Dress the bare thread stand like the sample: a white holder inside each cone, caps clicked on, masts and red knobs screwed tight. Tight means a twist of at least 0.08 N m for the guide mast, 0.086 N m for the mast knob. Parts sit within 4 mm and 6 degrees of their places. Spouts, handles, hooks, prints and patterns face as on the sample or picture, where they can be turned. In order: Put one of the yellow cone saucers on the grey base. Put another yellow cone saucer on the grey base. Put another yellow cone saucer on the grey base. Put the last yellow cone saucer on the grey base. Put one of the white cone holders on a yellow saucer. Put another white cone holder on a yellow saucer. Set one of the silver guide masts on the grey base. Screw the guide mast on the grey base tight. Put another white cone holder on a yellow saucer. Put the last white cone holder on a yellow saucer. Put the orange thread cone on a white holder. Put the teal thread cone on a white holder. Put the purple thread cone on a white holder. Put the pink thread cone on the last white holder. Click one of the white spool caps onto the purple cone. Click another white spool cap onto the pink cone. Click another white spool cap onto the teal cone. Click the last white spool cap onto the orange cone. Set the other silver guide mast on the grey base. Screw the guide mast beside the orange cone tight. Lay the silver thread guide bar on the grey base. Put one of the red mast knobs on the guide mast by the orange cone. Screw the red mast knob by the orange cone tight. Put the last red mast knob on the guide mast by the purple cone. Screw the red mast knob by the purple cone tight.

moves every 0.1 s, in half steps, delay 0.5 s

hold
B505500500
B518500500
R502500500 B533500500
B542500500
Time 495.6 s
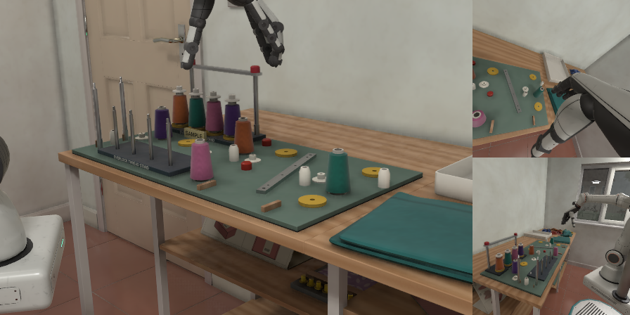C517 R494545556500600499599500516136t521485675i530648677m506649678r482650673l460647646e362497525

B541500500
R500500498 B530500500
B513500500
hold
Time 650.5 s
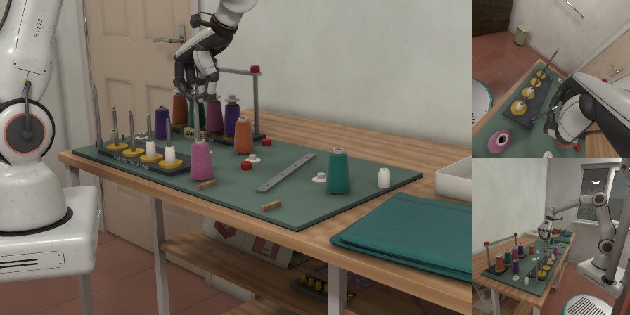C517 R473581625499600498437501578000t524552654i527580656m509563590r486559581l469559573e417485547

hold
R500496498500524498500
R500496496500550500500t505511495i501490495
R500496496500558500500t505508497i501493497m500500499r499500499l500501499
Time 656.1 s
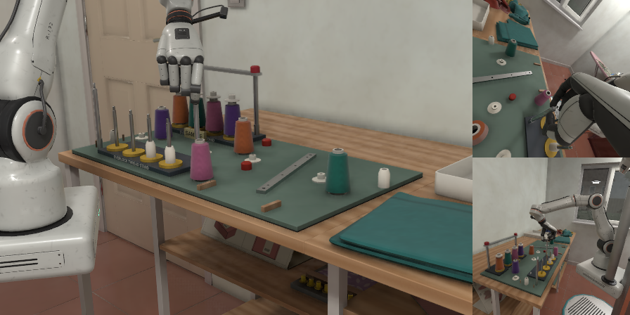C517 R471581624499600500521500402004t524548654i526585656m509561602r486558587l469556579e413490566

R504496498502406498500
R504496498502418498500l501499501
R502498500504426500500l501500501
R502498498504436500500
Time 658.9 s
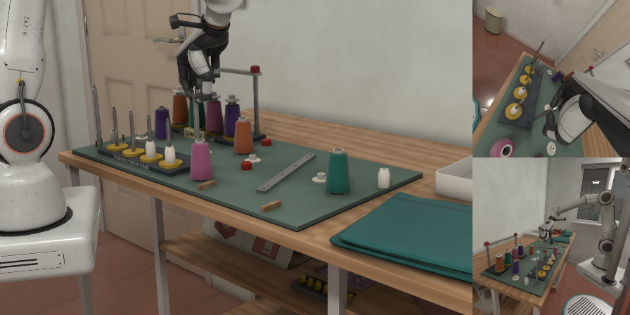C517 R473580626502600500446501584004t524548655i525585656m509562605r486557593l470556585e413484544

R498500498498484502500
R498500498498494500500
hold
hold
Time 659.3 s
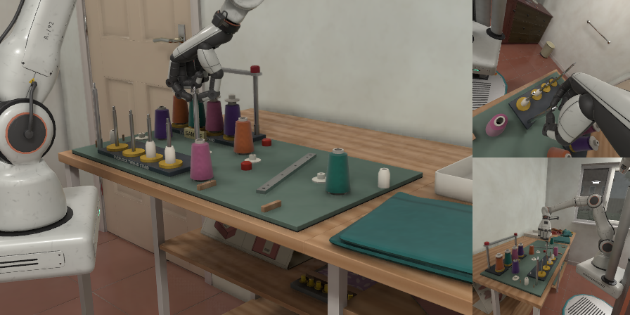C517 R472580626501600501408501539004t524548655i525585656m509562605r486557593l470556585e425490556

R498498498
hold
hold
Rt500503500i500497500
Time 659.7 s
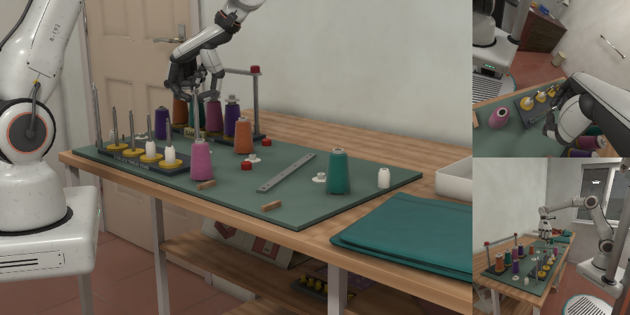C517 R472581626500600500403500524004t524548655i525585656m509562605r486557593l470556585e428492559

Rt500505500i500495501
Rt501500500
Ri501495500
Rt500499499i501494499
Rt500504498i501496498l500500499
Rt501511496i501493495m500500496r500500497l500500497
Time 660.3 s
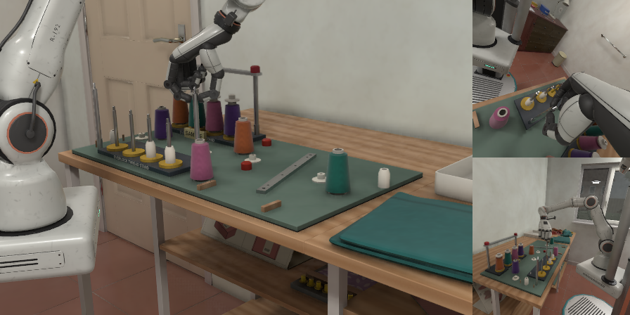C517 R472581626501600499403501524001t524550655i525583657m509562605r486557593l470556585e428492559

Rt502516493i502488492m500499495r500500496l501500496
Rt502516493i503487492r500500496l501501496
Ri503486492m500500495r500500496l501501496
R498496498500502500500t502515493m500500495r500500496l501501497
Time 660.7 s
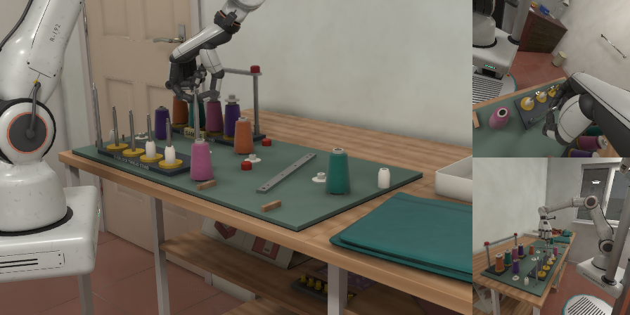C517 R472581626500600499403501524001t524548655i526579657m509562605r486557593l470556585e428492559

R498496498500506500500m500500496r500501496l500501497
R498496498500514500500m500500496r500501496l500501497
R498496496500534500500m500500496r499501496l500501497
R500496496502554500500m500500496r499501496l500501497
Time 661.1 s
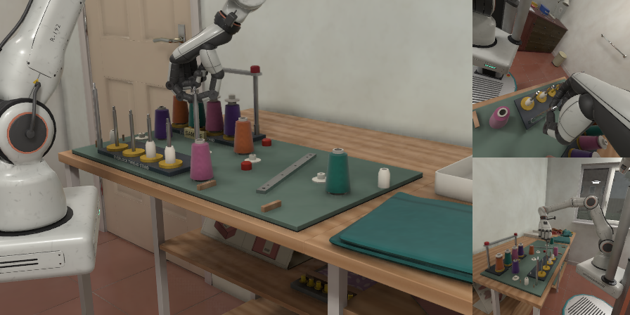C517 R472581626501600499403501524000t524551654i527579656m509561600r486557589l470556580e428492559

R500496496502566500500m500501497l500501497
R502496496502572498500
R502496496502576498500t506515493m500502498r500502498
R501496494502574496500
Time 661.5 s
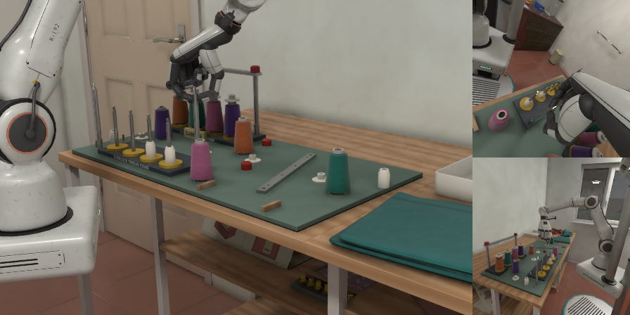C517 R472581626500600499406500533000t524551654i527579656m509562594r486558584l470558576e428491558

R501496494502574496500
R499496494502568496500
R499496494502542498500
R497496494502516498500
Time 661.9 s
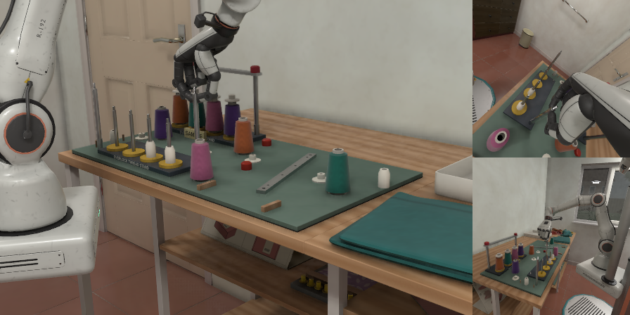C517 R473581626499600498433500574000t521552654i527578656m509563591r486559581l469559573e421487550

hold
hold
Rt506510495i501491495
Rt502503499i500497499
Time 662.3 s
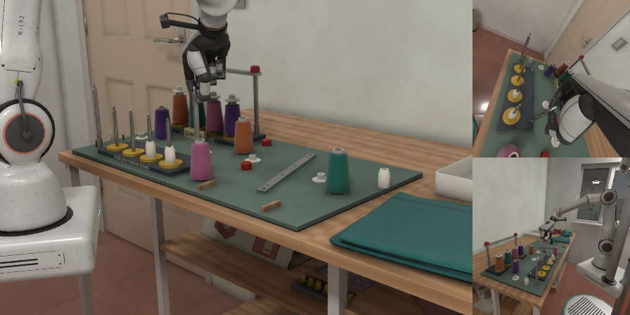C517 R473581626499600499477501597000t520552654i527578656m509564589r486560580l469559572e408482540

R494498495502498498500t500499500i500501500
Rt500498500
R496498498500496500500t501497500i501502500
R498498498500486500500t501497500i500502500
R498498500500456500500t501496499i500503499
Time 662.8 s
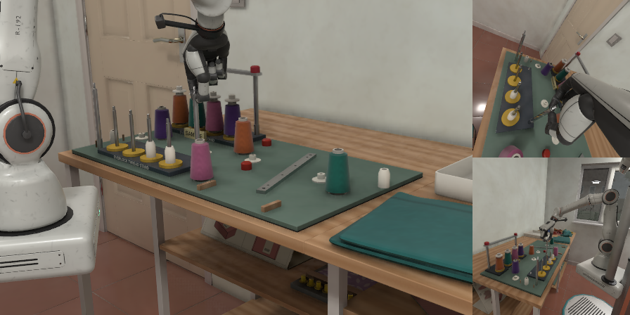C517 R474581625500600499480501598000t520552654i526578656m509564589r486560580l469559572e406482539

R496498500500424500500t500497500
R496500502500404500500t501500500i499503500m500499504r500499502l500499502
R496500502500404502500t502501501m500498509r500496505l501496504
R498500502498438504500t503501501m500497511r500498508l501497507
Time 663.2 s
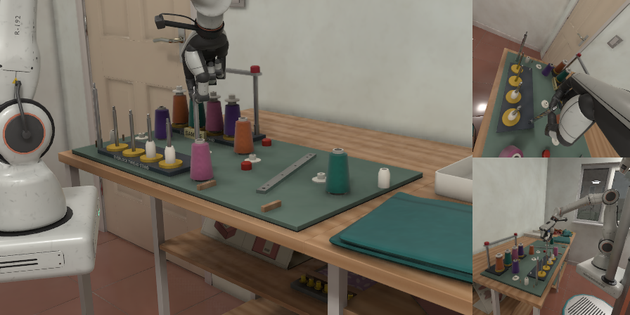C517 R473581625500600499477501597002t520549654i527581657m509564589r486560580l469559572e406482539

Rt503501500m499500509r500499506
Rm499500506r500500504
Rr500500503l500500502
Rt501503500i500498501m500500503r500500506l501500505
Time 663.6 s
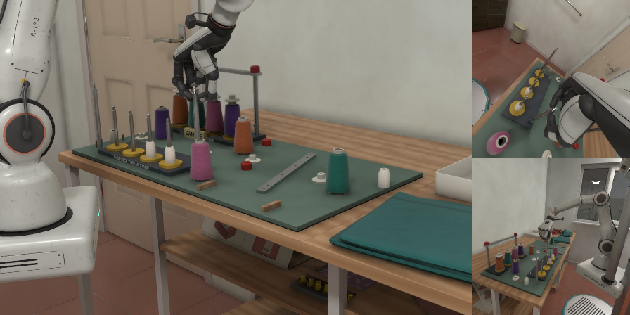C517 R472580626501600500428501569005t521547654i526584656m509563592r486559581l469558574e417485547

Rt501505500i500496500
Rt501500500i500495500
Rt500499500i500495500l500500501
Ri500495500
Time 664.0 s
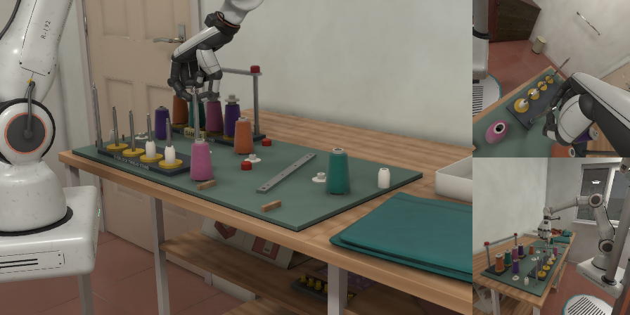C517 R472580626500600499417500555004t524548655i526585656m509561603r486557588l469556580e423488553

Ri501495500
Rt501504498i501497498
Rt502511495i502491494m500500497r500501496l500501497
Rt502517492i503486491m500500495r500500496l501500496
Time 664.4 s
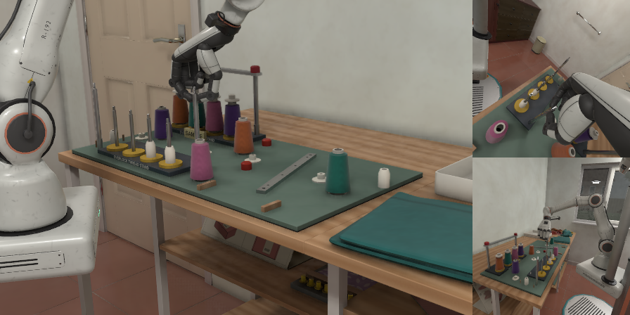C517 R472581626500600499417500555001t524549655i526581657m509561605r486557594l470556585e423488553

Rt502519491i503484490r500500496l501501496
Rt503519491i503482489m500500495r500500496l501501496
Rm500500496r500500496
Rt503520491i503481489m500500496r500501496l501501497
R498496496500504500500m500500496r499501496l500501497
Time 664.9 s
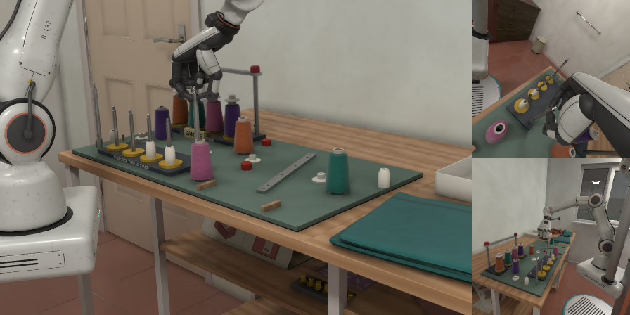C517 R472581626500600499417500555000t524550654i527578656m509562603r486558592l470556583e423488553

R498496496500510498500m500500496r499501496l500501497
R498498496500528498500m500500496r499501496l500501497
R500498496500546500500m500501496r500501497l500501497
R501498494500558498500
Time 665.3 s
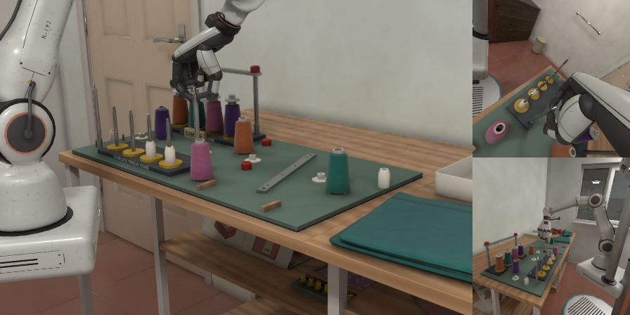C517 R472581626499600499417500555000t524551654i526578656m509562597r486557587l470557578e424488553

R501498494500564498500t505519490m500502498r500502498
R501498494502566496500
R503498494502566496500
R503498494500566496500
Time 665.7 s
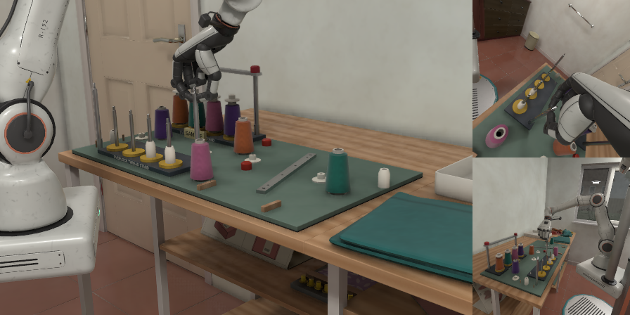C517 R472581626499600499426500567000t523551654i527578657m509562592r486558582l469559574e422487551

R501498494500562496500t509519490r499501499
R501496494502538496500
R498496496502514498500
hold
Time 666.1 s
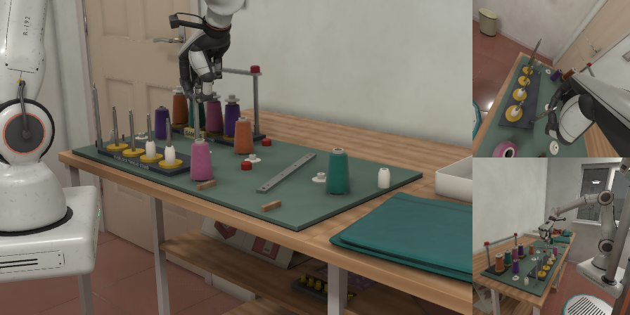C517 R473581625499600499464501593000t520552654i528578657m509564589r486560580l469559573e411483543

Rt511519490
Rt508515493i501485492
R498498496500494498500t503505498i500495498
R498498496500486498500t499499500i501500500
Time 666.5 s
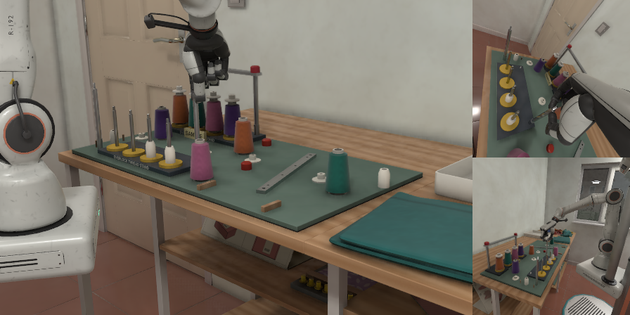C517 R473581625499600499498501600000t519552654i528578657m509564589r485561579l469559573e401481536

R498496496502482498500i501501500
R498496498502482500500t500498500i501502500
R500496498500482500500t501497499i501502499
R500496498500482500500t502494500i500506499m500499502r500499502l500499502
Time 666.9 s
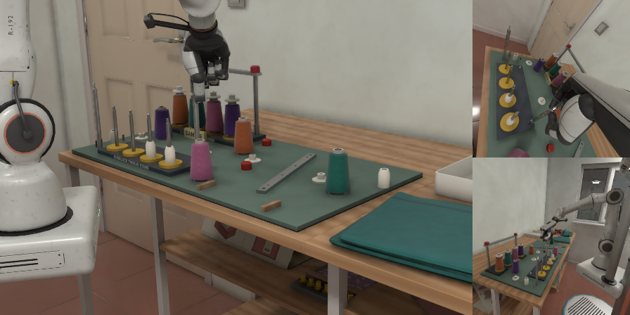C517 R473581625499600499498501600000t519552654i526578657m509564589r485561579l469559573e401481535

Rt503491500i498512499m500499508l500500504
Rt504495501i498509500m500497510r500497508l500499505
Ri498504500m500499510r500498506l502497508
Rt502500500m500500508
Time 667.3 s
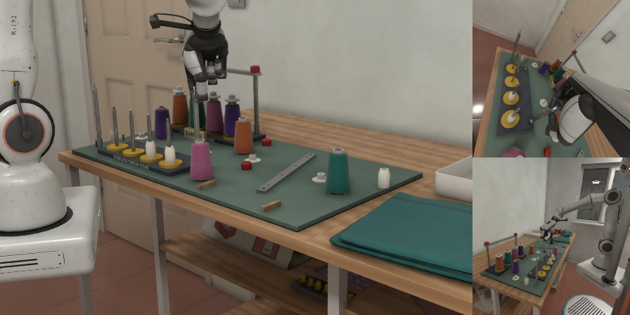C517 R473580625500600500485500599001t518550654i527581657m509564589r485561579l469559573e403481537

R500494498r500500503
R500476498i500499500r500500503l500500503
R504456498m500500501r500500503
R528448497r500500503
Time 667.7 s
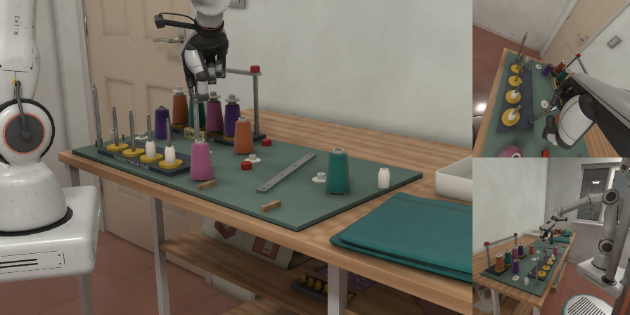C517 R473580625500600500478500598013t522542655i526591656m509561598r486558585l468558577e405482538

R553458497500502500500r500500503l501500501
R542476498
hold
hold
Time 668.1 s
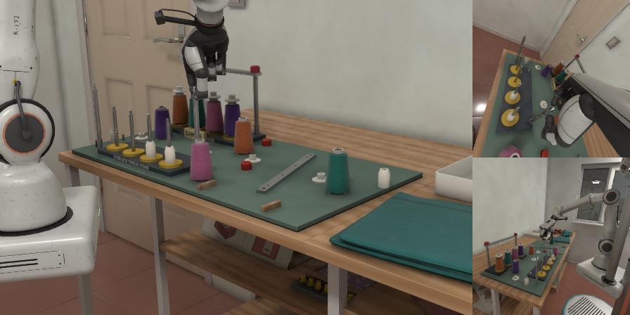C517 R473577625500600500479500598013t524542654i525591656m509562604r486558590l469556583e405482538

R498500498
hold
Rt501496506i499505507m499500507
Rt500481518i499523519m498502528
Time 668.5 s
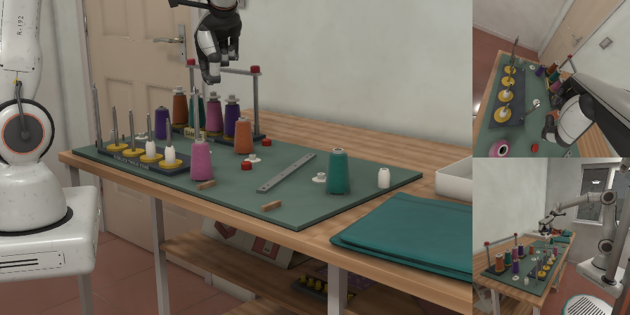C517 R481570625500600500479500598012t524542654i525591656m509562605r486557593l470556585e408482540

Rt501461522i502543521m498531559
Rt500455514i504544511m499577562
Rt498464503i509530501m501573539
Rt497482498i507511498m502543510
Rt498492498i505504499m502521500
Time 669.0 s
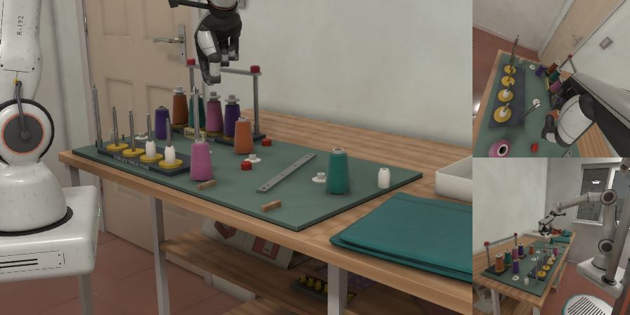C517 R481570625500600500479500598014t524541656i525592659m509561607r486558593l470556585e408482540

R498498498500502500500t499497499i502503499
hold
R500498496t500505501i501500500m500500499
R513502489t500511501i500494500m500493499
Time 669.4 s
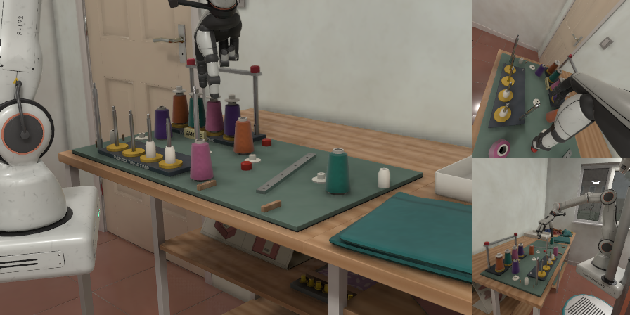C517 R481570625500600500479500598122t524492677i529644678m507628678r486558593l470556585e408482540

R532506481500502500500t500515501i500490500m500489500
R553512471500504500500t499513500i500490499m500488500
R568518460500506500500t499512500i500490499m500488500
R579520455500508500500t500513500i500488500m500488500
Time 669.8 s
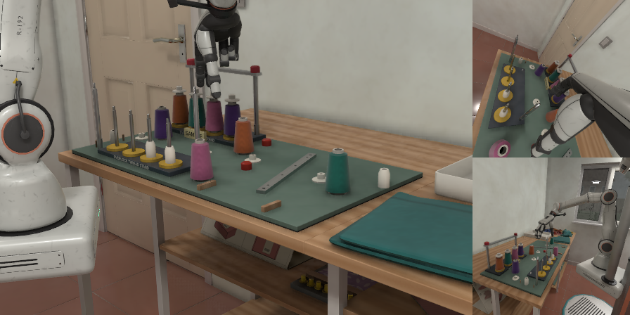C517 R481570625500600500480500598136t522485675i534646678m509648678r486558593l470556585e408482539

R585520452500508500500t500514500i500487500m500488500
R585520452500508500500t500512500i500487500m500488500
R585518452498508498500t500510500i500488500m500488500
R585516452498508498500t500509500i500488500m500488500
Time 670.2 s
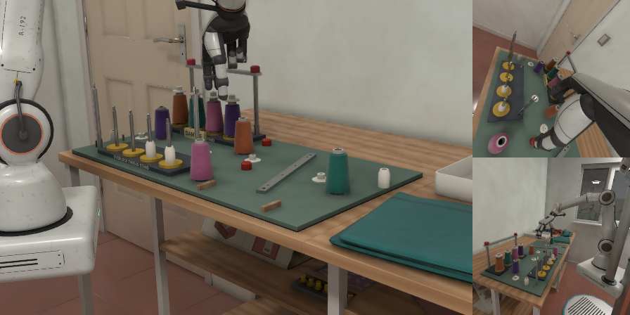C517 R488571622500600500482500598114t522501677i534635678m509637678r486558593l470556585e411483541

R583516452500508498500t500508500i500488500m500488500
R585516450500508498500t500508500i500488500m500488500
R585514452498508498500t500509500i500488500m500488500
R585514452498510498500t500509500i500495500m500489500
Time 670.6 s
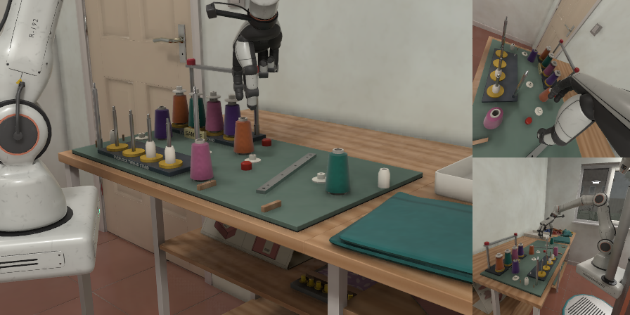C517 R505576612499600500487500599082t521517677i534619678m509621678r486558593l470556585e423486542

R585516452500510498500t500508500i500495500m500495500
R585518452500508498500t500503500m500497500
R585520454500508498500t500500499i500499500
R585522454500508496500t501505499i500497499m500496499r500500499l500500498
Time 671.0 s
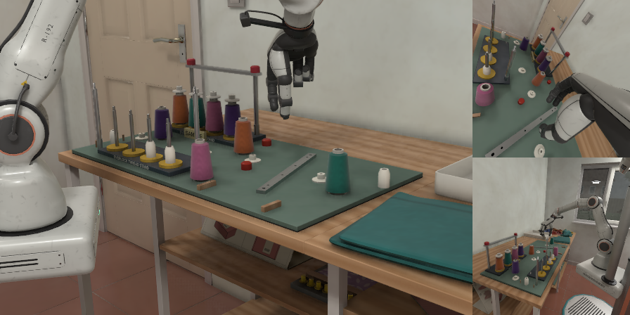C517 R524580601499600500493500600056t521527677i534603678m509606678r486558593l470556585e435491542

R583524452498508496500t500499500i500499500m500499500r500500501l501500500
R583526454498508498500t500504500i500498500m500498500r500500499l501500499
R580528458500508498500t500499501i500502501m500502501r500500501
R578530457500508498500i500501500m500501500l500500501
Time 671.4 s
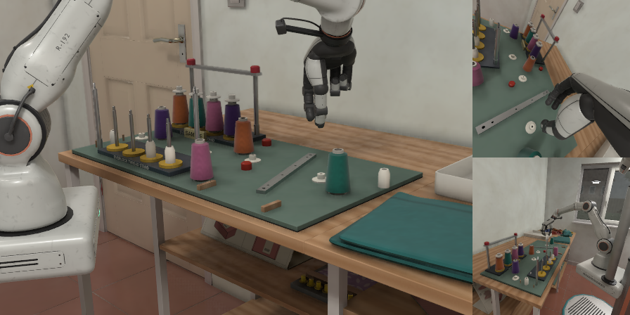C517 R543584591499600500500500600038t521537677i534595678m509596678r486558593l470556585e449500541

R572530459500506498500l500500501
R551530471500504498500
R527532487
R510520497500502496500
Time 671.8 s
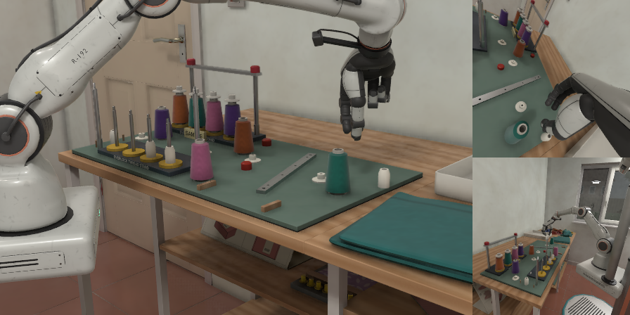C517 R561589581499600499505501600034t522538676i534594678m509594678r486557593l470556584e463513538

R502508498
hold
hold
hold
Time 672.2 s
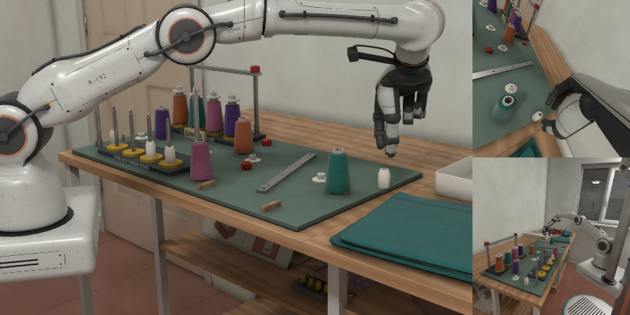C517 R576596572498600500510500600035t521538677i534594678m509594678r486557594l470556585e476532535

hold
hold
R498498502
hold
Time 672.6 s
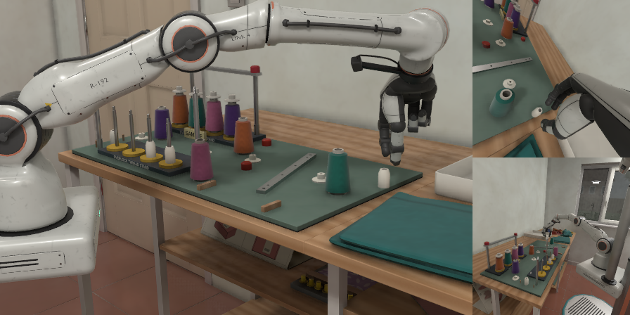C517 R578599572500600500511500599035t522538677i534594678m509594678r486557594l470556585e476534535

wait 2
R487510505
R479524512498500500500
R477528514
R483528508
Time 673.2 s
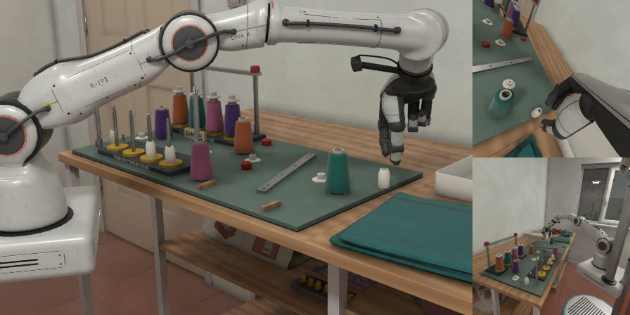C517 R578599572500600500511500599035t522538677i534594678m509594678r486557594l470556585e476534535

R492526503
R496524500
R498522500
R498518500
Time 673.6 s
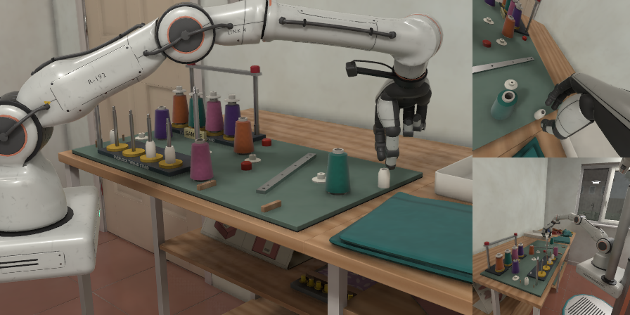C517 R576603574500600499511501599035t522538677i534594678m509594678r486557594l470556585e475530536

R498510500
hold
R498498498
hold
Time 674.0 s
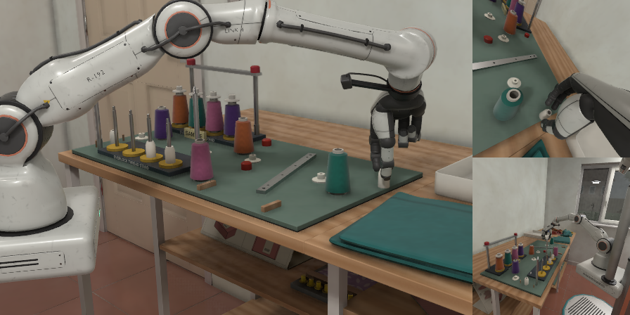C517 R574609575500600499511501599035t522538677i534594678m509594678r486557594l470556585e474528536

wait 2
Rt500507500i500496500m500495500
R498500500
Rt500506499i500496500m500495500
Rt500505499i500496500m500495500
Rt500504500i500496500m500495500
Ri500495500m500495500
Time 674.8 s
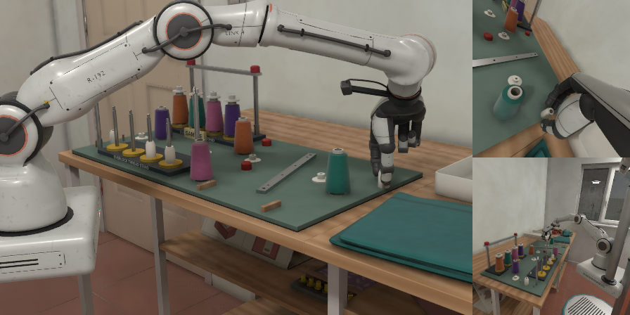C517 R574611575500600499511501599035t522538677i534594678m509594678r486557594l470556585e474529536

Rt499498500i500495500m500499500
Ri500495500m500501500
R498496498t500506498i499499499m500498499r500500499l500500499
R498476500t502513497i499499499m500495498r500500496l501500496
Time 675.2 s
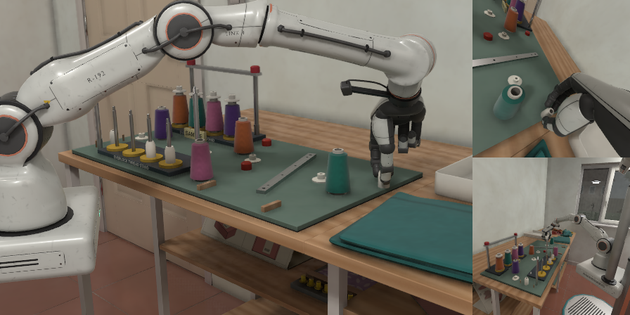C517 R574611575500600499511501599022t522546676i534589678m509588678r486557594l470556585e474529536

R494454503t502510498i500500499m500496499
R476436522t501507499i500497499r500500496l501501496
R456432542t500507498i499495498m500496498r500500496l501501496
R442430557t501509498m500495498r500500496
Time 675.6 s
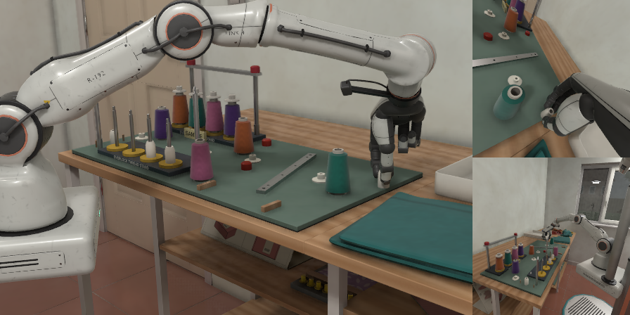C517 R574611575500600499511501599018t521545677i534584678m509585678r486557594l470556585e474529536

R438434560t501510497i499495498r500501496l500501497
R435436564t501512497i499494499m500494498r500501496l500501497
R436436562t501513496i499493498m499493497r500501496l500501497
R436434562r500501496l500501497
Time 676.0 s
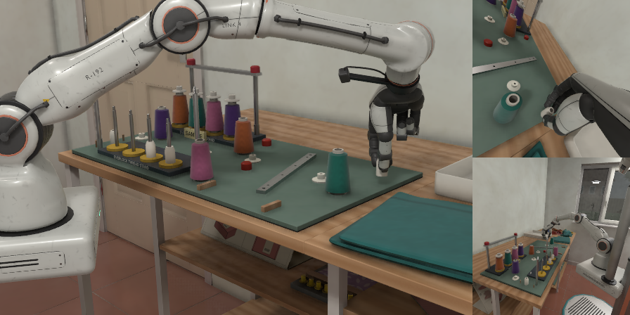C517 R572604576500600499511501599015t522549676i534586678m509584678r486557590l470556581e471524537

R436436560l500501497
R432438562r499502498l500501498
R428444559
R420454559
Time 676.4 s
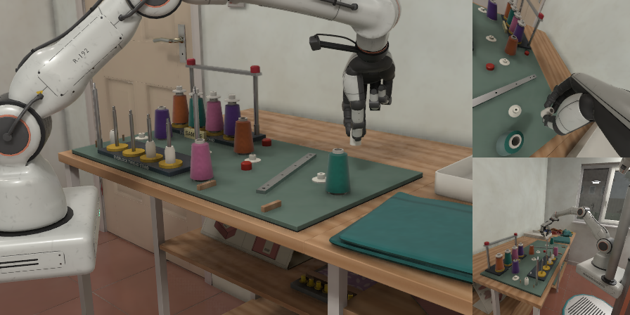C517 R560589590501600499511501599014t522549676i534585678m509584678r486558584l470558576e460509542

R414466556r500502499
R409476551
R405486549
R401492547
